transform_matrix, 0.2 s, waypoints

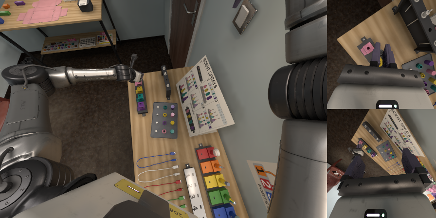R 640 44 591, 22 10 -97, 0 -99 -10, 94. L 580 354 152, 63 -9 -77, -15 -99 0, 10. Base. Head 24 69. Camera 211 23 750, 33 15 -93, 40 -91 0
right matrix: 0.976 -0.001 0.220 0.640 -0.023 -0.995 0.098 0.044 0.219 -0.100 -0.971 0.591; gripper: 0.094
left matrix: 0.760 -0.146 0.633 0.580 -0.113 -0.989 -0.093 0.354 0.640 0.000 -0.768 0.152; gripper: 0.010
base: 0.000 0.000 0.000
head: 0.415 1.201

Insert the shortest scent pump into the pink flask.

right matrix: 0.976 -0.002 0.220 0.640 -0.023 -0.995 0.097 0.044 0.219 -0.100 -0.971 0.591
left matrix: 0.643 -0.146 0.752 0.581 -0.098 -0.989 -0.108 0.381 0.759 -0.004 -0.651 0.158; gripper: 0.000
